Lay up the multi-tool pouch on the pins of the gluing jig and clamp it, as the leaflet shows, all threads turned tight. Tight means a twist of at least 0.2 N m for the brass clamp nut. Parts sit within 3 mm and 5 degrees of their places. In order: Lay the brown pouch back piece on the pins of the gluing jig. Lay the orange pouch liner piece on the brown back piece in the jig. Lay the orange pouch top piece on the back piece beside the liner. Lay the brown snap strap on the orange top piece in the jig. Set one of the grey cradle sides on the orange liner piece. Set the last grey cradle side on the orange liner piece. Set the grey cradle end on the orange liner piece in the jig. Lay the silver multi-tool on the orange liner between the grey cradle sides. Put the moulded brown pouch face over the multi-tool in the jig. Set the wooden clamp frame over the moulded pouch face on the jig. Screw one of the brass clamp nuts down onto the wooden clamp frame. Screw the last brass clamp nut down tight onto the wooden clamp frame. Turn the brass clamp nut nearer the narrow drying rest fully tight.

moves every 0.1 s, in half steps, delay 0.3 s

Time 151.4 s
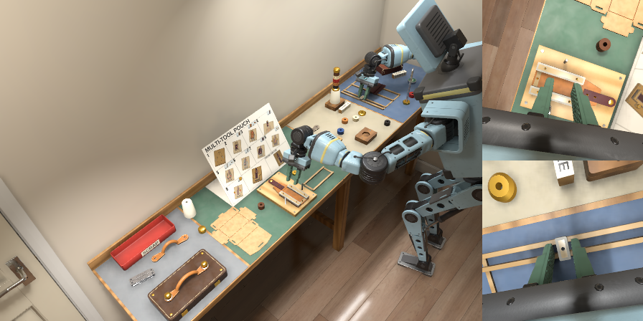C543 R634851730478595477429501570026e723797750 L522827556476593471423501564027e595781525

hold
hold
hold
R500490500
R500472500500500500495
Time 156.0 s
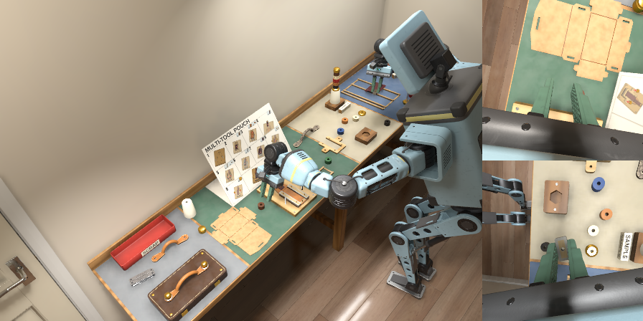C543 R633806676485595471412501547016e712780710 L490827534473593473430501571027e558781495

B498538489
B498539489
B499540489
B499540489
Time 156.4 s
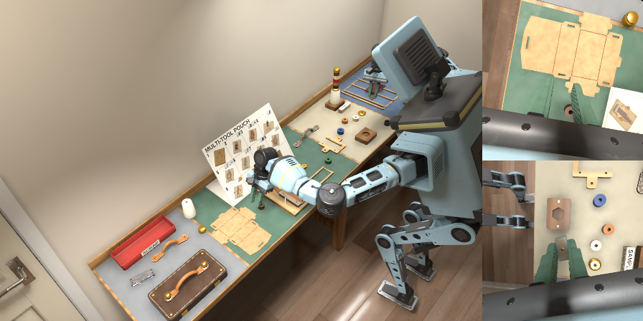C543 R628806666485594471413501549016e708780700 L481827529473593474432501573027e549781489

B499540489
B498540489
B498540489
B499540489
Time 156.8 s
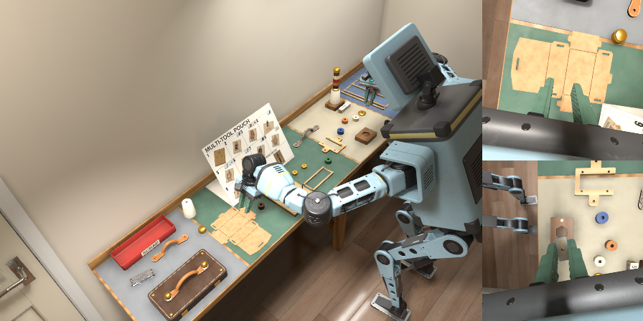C543 R620806653484595472415501553016e700780682 L467827521472593475435501576027e532781477

B499541489
B499541488
B498541488
B498540489
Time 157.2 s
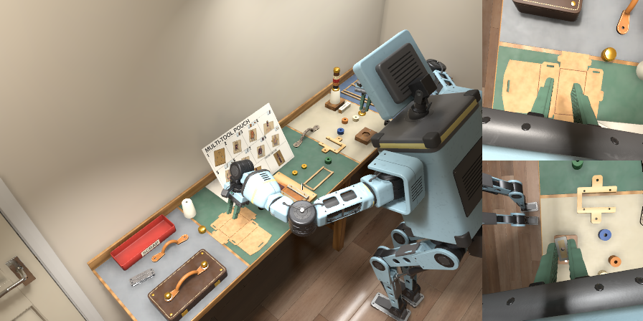C543 R612806641483595472417501556016e692780667 L455827515471593476437501578027e518781469

B498540489
B499540489
B499540489
B499539489
